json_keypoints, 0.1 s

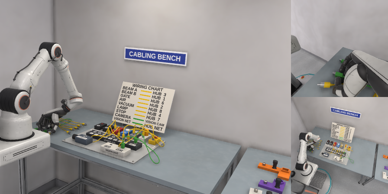R 404 192 -2, -50 -11 -86, -22 98 0, 10, tips 25 44 154, 25 89 156, 9 62 105, -14 57 94, -31 55 85. Base. Camera -794 -1199 671, 85 47 -22, 50 -87 6
{"arm": {"points": [464.6, 205.0, 101.0, 407.5, 177.0, -1.9, 401.0, 206.1, -1.8], "thumb": [25.5, 44.1, 154.5], "index": [25.1, 88.8, 156.2], "middle": [8.7, 61.7, 105.5], "ring": [-14.0, 57.1, 93.8], "little": [-30.5, 55.4, 85.0]}, "base": [0.0, 0.0, 0.000]}

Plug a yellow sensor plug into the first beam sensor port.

{"arm": {"points": [463.5, 204.6, 97.8, 405.5, 179.5, -5.0, 400.1, 203.3, -4.8], "thumb": [24.5, 48.1, 154.5], "index": [25.1, 83.8, 156.2], "middle": [8.6, 62.1, 105.6], "ring": [-14.1, 56.5, 93.7], "little": [-30.0, 54.7, 84.4]}}
